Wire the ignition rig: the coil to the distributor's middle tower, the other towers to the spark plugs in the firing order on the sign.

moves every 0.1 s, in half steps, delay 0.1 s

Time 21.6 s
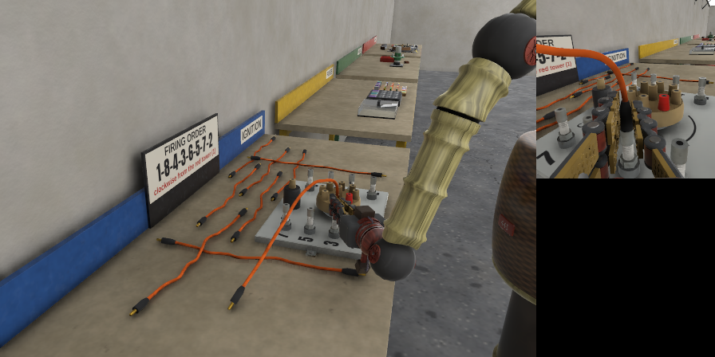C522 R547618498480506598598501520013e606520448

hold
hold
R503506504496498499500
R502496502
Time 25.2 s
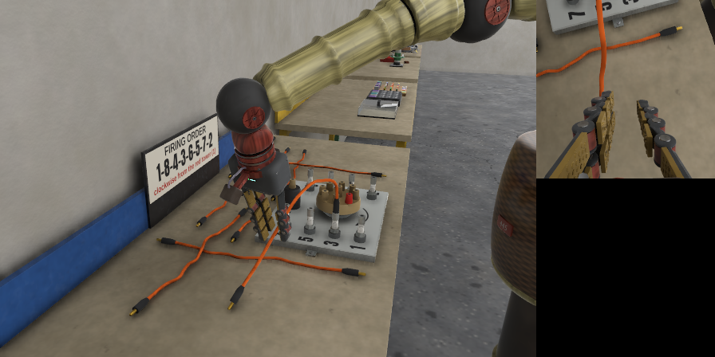C522 R504604440517594530584502446027e590505449

R422560497462524524500
R449566502475514517500
R478560502488508511500
R493540504
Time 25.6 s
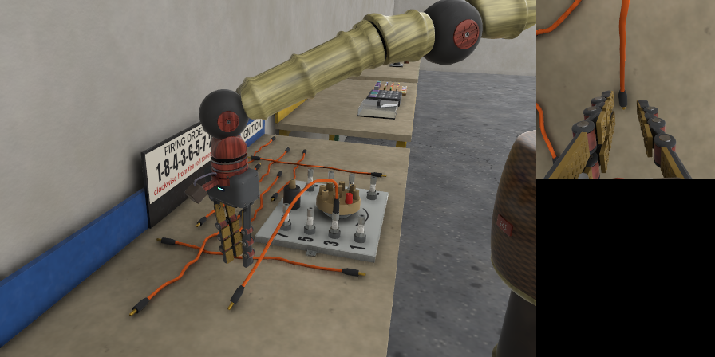C522 R489617439506600506575499434027e584515456

R503518504
R505504505
Re490504500
R503498505
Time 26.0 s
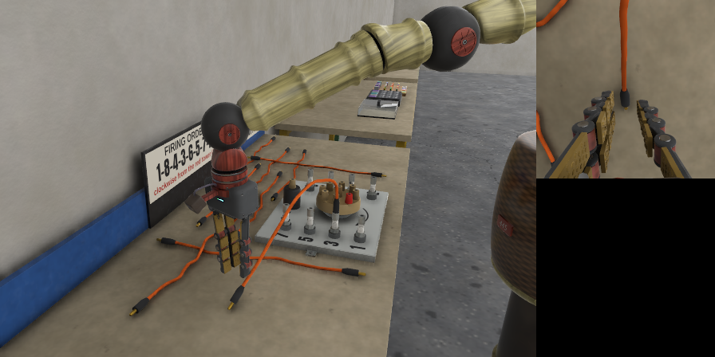C522 R489621439505600505574500433027e583517457

hold
R502500502
R505508503
R505520505500498500500
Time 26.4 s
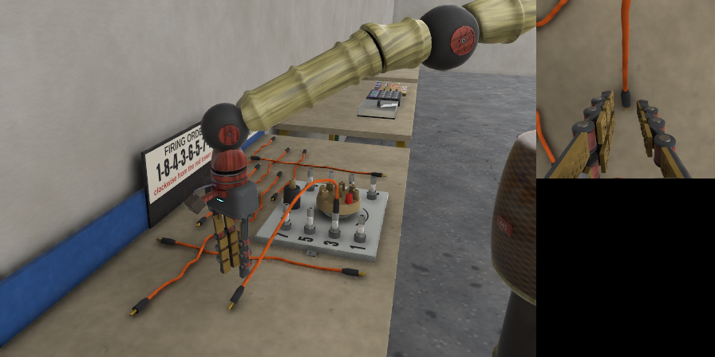C522 R488622439505600505574500433027e583517457

R505536507
R505546507500498502500
R505546507500498502500
R505536505
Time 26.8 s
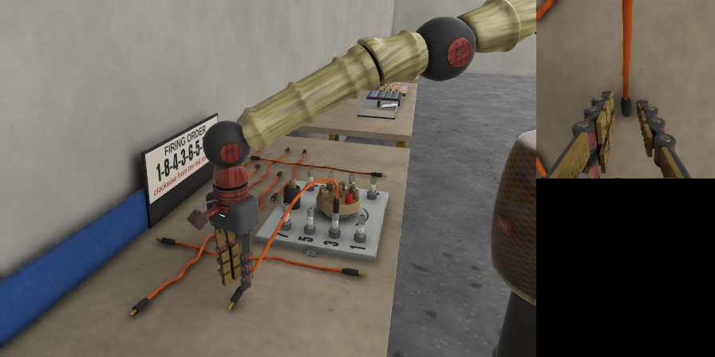C522 R489631440505600506575500434027e582522457

R505526505
R505516503
R505504503500498500500
hold
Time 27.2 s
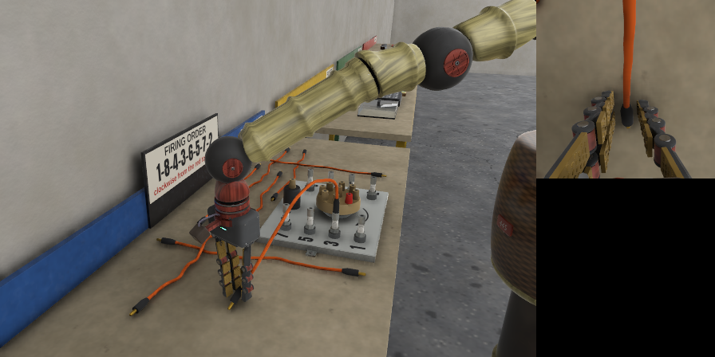C522 R489637440504600506576501434027e582526457

hold
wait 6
R505496503498500500473
hold
hold
